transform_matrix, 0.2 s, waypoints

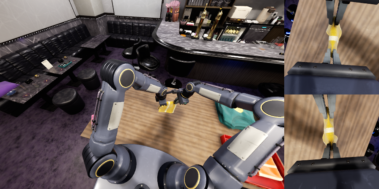R 544 -131 202, 11 25 -96, 93 31 18, 8. L 512 -36 202, 26 -22 -94, -93 -31 -18, 7. Base. Camera 49 18 823, 62 16 -76, 25 -97 0
right matrix: -0.342 0.933 0.109 0.544 0.919 0.308 0.246 -0.131 0.195 0.184 -0.963 0.202; gripper: 0.008
left matrix: 0.252 -0.933 0.257 0.512 -0.926 -0.310 -0.216 -0.036 0.281 -0.184 -0.942 0.202; gripper: 0.007
base: 0.000 0.000 0.000

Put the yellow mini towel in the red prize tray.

right matrix: -0.245 0.952 0.181 0.543 0.946 0.195 0.258 -0.134 0.210 0.235 -0.949 0.204; gripper: 0.006
left matrix: 0.132 -0.952 0.277 0.521 -0.954 -0.198 -0.226 -0.035 0.270 -0.234 -0.934 0.204; gripper: 0.005
